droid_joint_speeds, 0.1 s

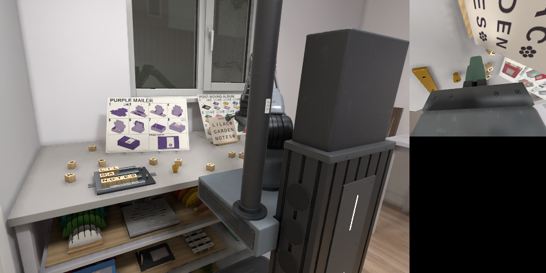R joints 30 40 87 5 30 -128, 580 -290 827, 37 -16 -91, 93 10 36, 0. Torso joints 388. Base. Camera -454 525 1119, 85 -47 -26, -48 -88 3

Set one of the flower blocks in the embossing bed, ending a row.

[0.02, 0.40, -0.57, -1.91, 0.01, 1.18, 0.57, 0.000, 0.000, 0.000, 0.00]
